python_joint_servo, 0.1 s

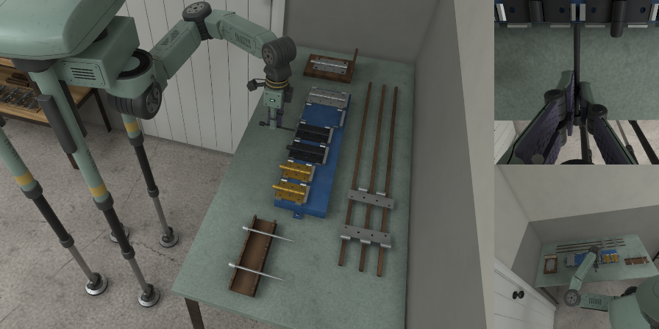R joints -80 96 76 124 78 98 143, 596 112 80, 0 -1 -100, -15 -99 1, 5. Torso joints 607. Base. Camera 655 -766 869, -11 66 -75, 99 16 0
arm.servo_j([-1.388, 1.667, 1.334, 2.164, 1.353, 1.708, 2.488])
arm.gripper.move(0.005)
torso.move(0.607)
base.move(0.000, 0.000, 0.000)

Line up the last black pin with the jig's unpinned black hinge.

arm.servo_j([-1.464, 1.639, 1.361, 2.139, 1.399, 1.711, 2.597])
arm.gripper.move(0.000)
